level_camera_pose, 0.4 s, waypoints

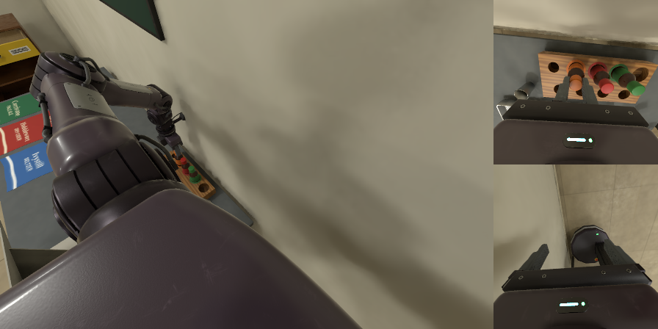R 391 551 -349, 0 100 0, -74 0 -67, 110. L -313 676 564, 0 100 0, 68 0 -73, 23. Base. Head 48 54. Camera 802, 0 81 59, 100 0 0
R598638163500600500426500433110 L422669391500600500568500427023 B500500500 E500500

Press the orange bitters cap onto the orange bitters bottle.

L422670391500600500568499427038
